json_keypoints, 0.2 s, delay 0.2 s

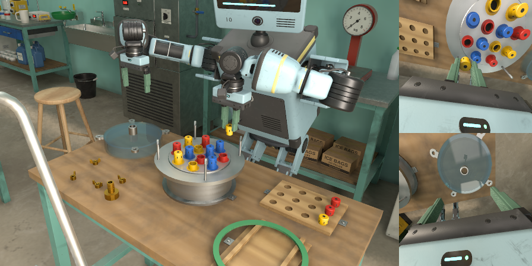R 444 -338 1096, 0 0 -100, 0 -100 0, 110. L 467 112 1067, 0 -1 -100, 1 -100 1, 25. Base. Camera 1315 649 1522, -71 -55 -43, -62 79 1
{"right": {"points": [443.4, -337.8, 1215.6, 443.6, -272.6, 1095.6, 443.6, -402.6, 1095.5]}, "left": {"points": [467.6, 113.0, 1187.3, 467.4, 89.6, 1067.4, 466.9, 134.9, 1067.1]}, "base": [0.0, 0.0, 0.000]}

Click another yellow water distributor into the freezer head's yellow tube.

{"right": {"points": [443.2, -337.8, 1215.8, 443.5, -272.5, 1096.0, 443.4, -402.5, 1095.6]}, "left": {"points": [495.2, 29.4, 1179.0, 495.6, 10.5, 1059.2, 495.3, 45.8, 1058.9]}, "base": [0.0, -0.2, 0.000]}
